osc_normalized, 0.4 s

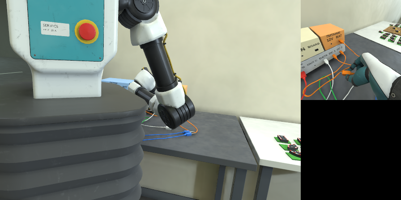R 397 -476 116, 54 -11 -83, -21 -98 0, 2, tips 16 33 125, 17 56 126, 6 44 63, -10 42 57, -22 41 52. Base. Camera -564 31 395, 88 -42 -23, -42 -91 6

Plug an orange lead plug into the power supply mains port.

[0.203, -0.299, 0.284, 0.005, 0.030, -0.491, 1.00, -0.001, -0.002, 0.000, 0.000, 0.000, 0.000, 0.000, 0.000, 0.000, -0.001, 0.007, -0.006, -0.003, 0.008, -0.005, 0.000, 0.000, 0.000]
